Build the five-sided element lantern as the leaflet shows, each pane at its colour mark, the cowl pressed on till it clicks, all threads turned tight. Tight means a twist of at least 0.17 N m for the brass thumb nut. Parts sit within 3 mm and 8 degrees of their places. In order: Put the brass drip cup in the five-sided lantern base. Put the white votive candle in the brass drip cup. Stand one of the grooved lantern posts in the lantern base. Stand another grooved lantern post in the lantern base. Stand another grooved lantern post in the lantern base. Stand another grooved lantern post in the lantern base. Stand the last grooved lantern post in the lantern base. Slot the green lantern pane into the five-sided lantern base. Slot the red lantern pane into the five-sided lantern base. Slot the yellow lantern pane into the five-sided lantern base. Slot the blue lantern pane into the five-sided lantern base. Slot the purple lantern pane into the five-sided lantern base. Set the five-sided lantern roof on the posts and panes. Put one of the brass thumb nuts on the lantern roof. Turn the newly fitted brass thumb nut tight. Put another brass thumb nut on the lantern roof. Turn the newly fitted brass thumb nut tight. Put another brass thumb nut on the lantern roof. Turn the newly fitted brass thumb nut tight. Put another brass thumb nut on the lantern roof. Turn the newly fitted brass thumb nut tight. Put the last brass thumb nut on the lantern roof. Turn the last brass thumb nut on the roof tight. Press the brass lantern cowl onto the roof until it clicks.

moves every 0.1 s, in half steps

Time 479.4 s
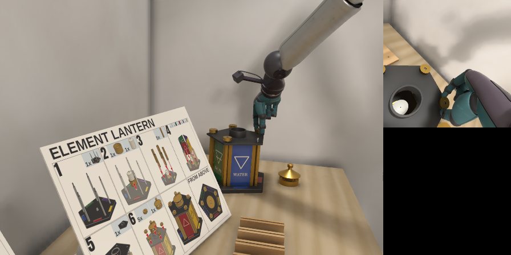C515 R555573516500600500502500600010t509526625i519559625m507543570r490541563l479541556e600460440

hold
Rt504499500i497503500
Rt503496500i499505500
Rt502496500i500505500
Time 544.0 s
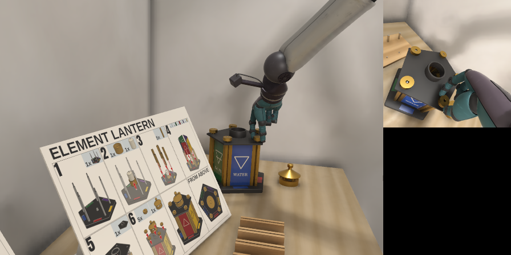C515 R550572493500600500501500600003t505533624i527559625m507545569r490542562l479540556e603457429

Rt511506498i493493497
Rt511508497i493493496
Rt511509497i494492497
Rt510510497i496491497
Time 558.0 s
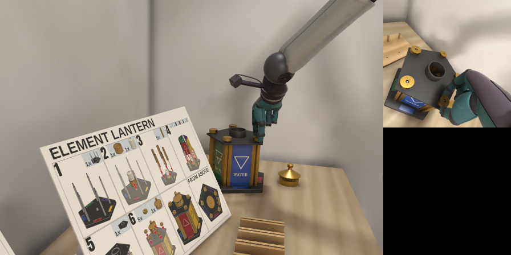C515 R550572493500600500501500600009t513529624i518563625m507545569r490542562l479540556e603457429

Rt508511497i498490497
Rt503500500i498501500
Rt502497500i499504500
Rt500497499i500504499
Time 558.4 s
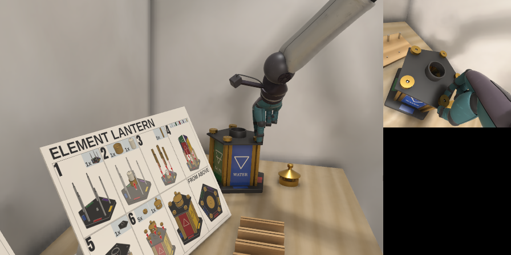C515 R550572493500600500501500600013t517527625i515566625m507545569r490542562l479540556e603457429

Rt495498499i505502499
Rt488502500i511499500
Rt485506500i514495500
Rt489508500i510492500
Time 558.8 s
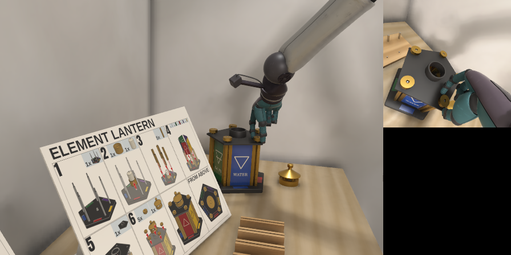C515 R550572493500600500501500600010t503530624i528564625m507545569r490542562l479540556e603457429

Rt497508500i504492500
Rt504509500i497491499
Rt508510499i494490498
Rt509506499
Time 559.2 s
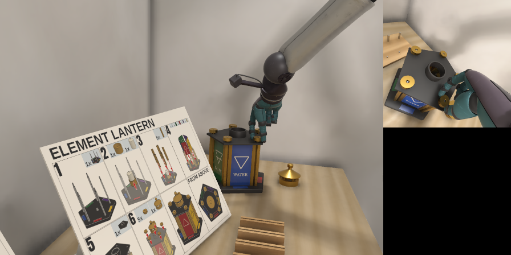C515 R550572493500600500501500600001t502536624i529558625m507545569r490542562l479540556e603457429

Ri495493497
Rt510505499i495493497
Ri495493497
Rt511507498i494493497
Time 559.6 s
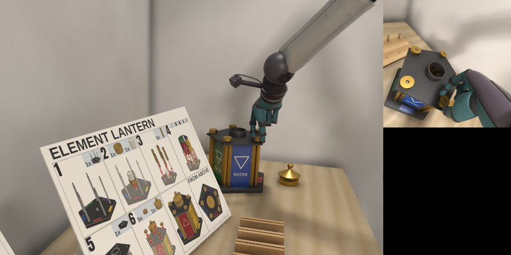C515 R550572493500600500501500600005t506532625i525560626m507545569r490542562l479540556e603457429

Rt511508497i493493496
Rt511509497i493492496
Rt510510497i495491497
Rt508511497
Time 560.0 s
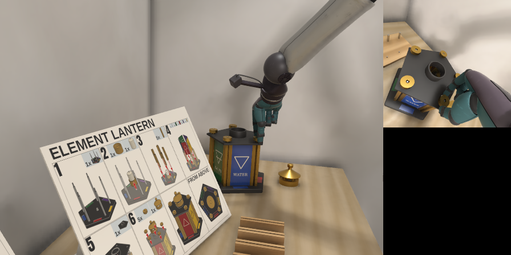C515 R550573493500600500501500600010t514529625i516563625m507545569r490542562l479540556e603457429

Rt504501499i498500500
Rt503498499i499503499
Rt502497499i499504499
Rt498498500i503503500
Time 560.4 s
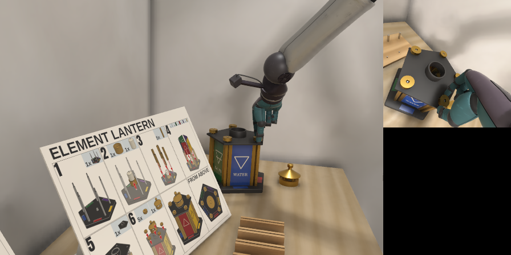C515 R550572493500600500501500600014t517527624i515567624m507545569r490542562l479540556e603457429

Rt491500500i509500500
Rt485504500i513496500
Rt486507500i513493500
Rt493508500i507493500
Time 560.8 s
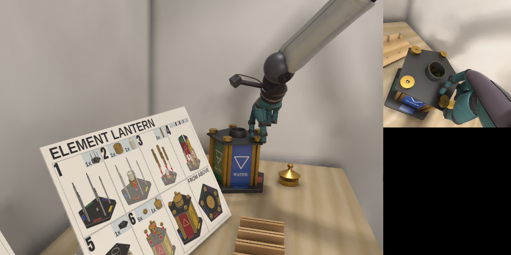C515 R550572493500600500501500600008t501531624i531562625m507545569r490542562l479540556e603457429

Rt501509500i499491499
Rt507510499i494490498
Rt508509499i494490498
Rt509506499i495493498
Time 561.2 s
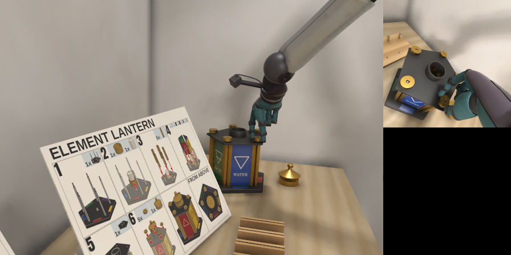C515 R550572493500600500501500600001t502536624i529558625m507545569r490542562l479540556e603457429

Ri495493497
Rt510506499i494494497
Rt510506498i494493497
Rt511507498i494493497
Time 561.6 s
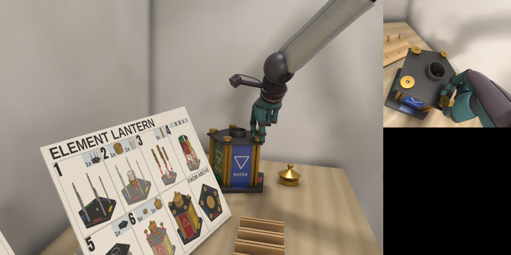C515 R550572493500600500501500600006t506532624i524561626m507545569r490542562l479540556e603457429

Rt511508497i494492496
Rt511509497i494491496
Rt510510497
Rt509511497i498490497
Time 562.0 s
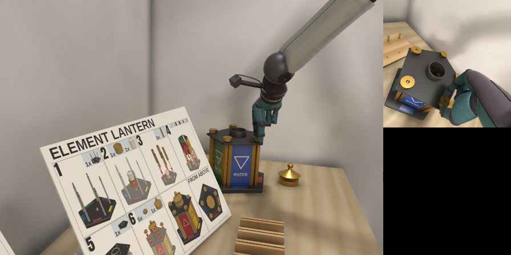C515 R550573493500600500501500600009t512529624i516563625m507545569r490542562l479540556e603457429

Rt505499500i498502500
Rt505496500i499504500
Rt503497500i501504500
R502500500t495499500i507501500
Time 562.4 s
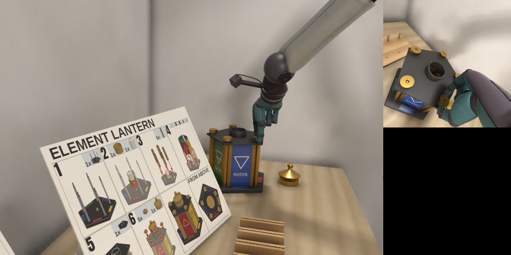C515 R550572493500600500501500600015t516526624i516567625m507545569r490542562l479540556e603457429

Rt488503500i512498500
Rt485506500i513494500
Rt490508500i509493500
Rt498508499i502492499
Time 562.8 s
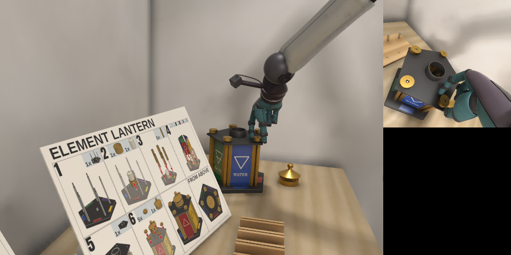C515 R550573493500600500501500600007t501531625i530562625m507545569r490542562l479540556e603457429

Rt505510499i496490498
Rt508510498i494490497
Rt509506500i495492498
Rt509506499i495493497
Rt509506499i495493497
Rt509506498i494493497
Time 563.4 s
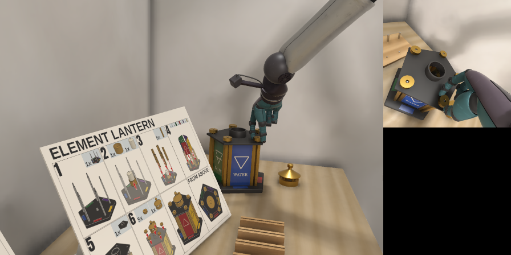C515 R550573493500600500501500600002t504534624i527559625m507545569r490542562l479540556e603457429

Rt511506498i494493497
Rt512506498i494493497
Rt512507498i494492497
Rt512508498
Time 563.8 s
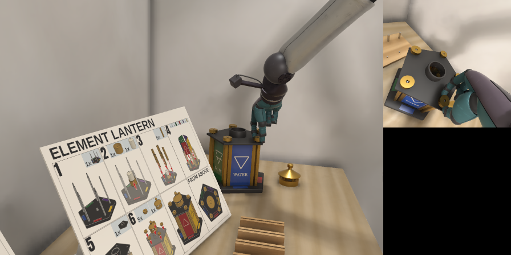C515 R550573493500600500501500600006t507532624i521562625m507545569r490542562l479540556e603457429

Ri497491497
Rt508507498i499492497
Rt506501500i499498499
Rt506495501i500504500
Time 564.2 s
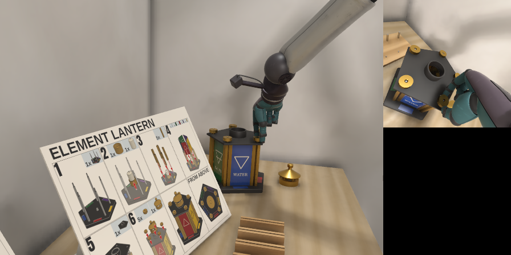C515 R551573493500600500501500600008t509530624i518563625m507545569r490542562l479540556e603457429

Rt506494501i500505500
Ri499504500
Rt502498500
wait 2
Rm500500501r500500501l500500501
Ri498500500m499499504r500499503l500499503
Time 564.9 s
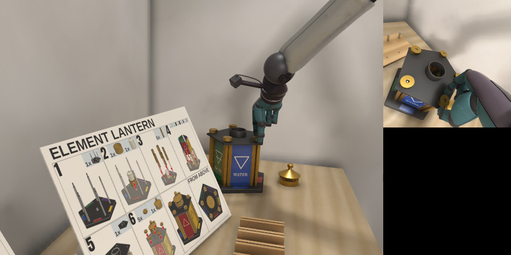C515 R550573493500600500501500600016t515525624i517568625m507545569r490542562l479540556e603457429

Rm499499505r500498503
Rt500499500i499501500r500499503l500499502
R500498500
R498498500
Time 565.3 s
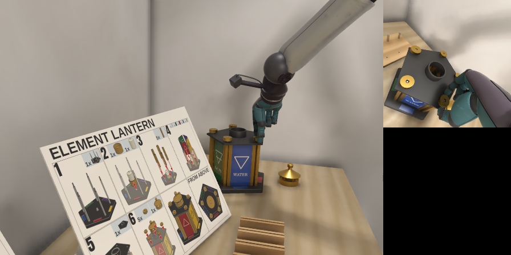C515 R550573493500600500501500600017t515525624i515569625m506543574r491540566l479539559e603457429

hold
hold
hold
Rt500505500i499496500
hold
